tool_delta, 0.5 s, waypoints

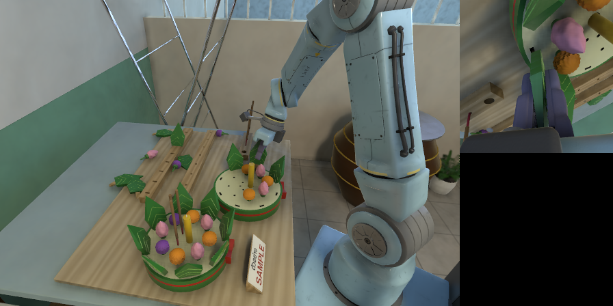R 95 446 651, -30 94 -19, -38 -30 -88, 9. Base. Camera 547, 0 56 83, 100 -1 0

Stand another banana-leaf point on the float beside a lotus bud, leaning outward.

R502498509500501500498 B500500500
